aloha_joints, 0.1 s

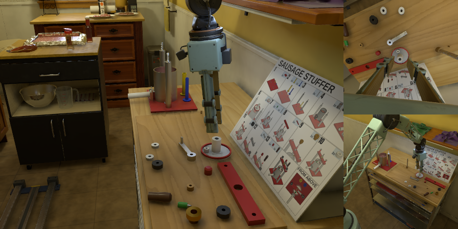R joints 8 43 91 -4 39 21, 909 -143 985, 12 -6 -99, 45 89 0, 50. Torso joints 147. Base. Camera 656 -946 1378, 14 90 -41, 99 -16 -1
[0.146, 0.759, 1.583, -0.065, 0.676, 0.371, 0.29, 0.147, 0.000, 0.000, 0.000]

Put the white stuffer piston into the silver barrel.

[0.148, 0.778, 1.575, -0.087, 0.660, 0.435, 0.29, 0.147, 0.000, 0.000, 0.000]
